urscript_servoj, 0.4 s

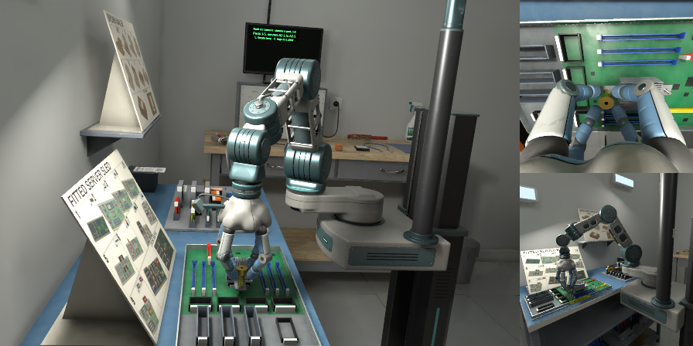R joints -4 -55 24 100 0 56 -164, 425 355 67, 0 0 -100, -72 -70 0, 34, tips 0 -26 157, 26 0 157, 0 27 157, -27 0 157. Torso joints 575. Base. Camera 513 1277 486, -12 -97 -22, -99 11 7
servoj([-0.0766, -0.9650, 0.4195, 1.7537, -0.0042, 0.9695, -2.8668])
rq_move(201)
set_thumb([0.000, -0.026, 0.157])
set_index([0.026, 0.000, 0.157])
set_middle([0.000, 0.027, 0.157])
set_ring([-0.027, 0.000, 0.157])
set_torso([0.575])
set_base([0.000, 0.000, 0.0000])

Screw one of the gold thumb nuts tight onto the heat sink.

servoj([-0.0993, -0.9363, 0.4098, 1.7657, -0.0046, 0.9732, -2.6115])
rq_move(223)
set_thumb([0.000, -0.019, 0.157])
set_index([0.019, 0.000, 0.157])
set_middle([0.000, 0.020, 0.157])
set_ring([-0.020, 0.000, 0.157])
set_base([0.000, 0.000, -0.0005])
